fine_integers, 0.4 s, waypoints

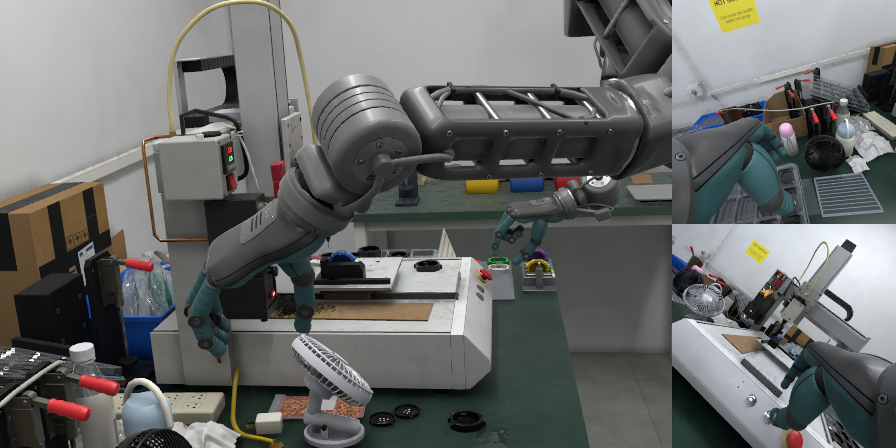R 252 -211 173, 46 18 -87, 76 42 49, 18, tips 15 23 124, 15 69 125, 6 43 74, -10 40 66. L 230 690 367, 16 -29 -94, -88 -48 0, 60, tips 15 -9 125, 21 -84 125, 5 -84 125, -13 -85 122. Base. Camera -168 1271 629, 46 -86 -24, -89 -46 -7
25183,-21147,17263,14293,23720,5786,1804,1508,2319,12440,1526,6925,12541,643,4321,7378,-976,4003,6574,23005,69006,36729,25231,-15043,4269,5961,1471,-927,12458,2107,-8383,12515,452,-8393,12509,-1271,-8497,12171,0,0,0

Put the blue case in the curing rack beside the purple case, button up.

29032,-17335,21599,9509,26222,4897,1189,1512,2845,12381,1526,6485,12491,640,4323,7389,-976,4011,6563,23001,69016,36737,25242,-15047,4267,5996,1496,-940,12460,2105,-8400,12515,451,-8411,12512,-1280,-8530,12173,9,-24,-1
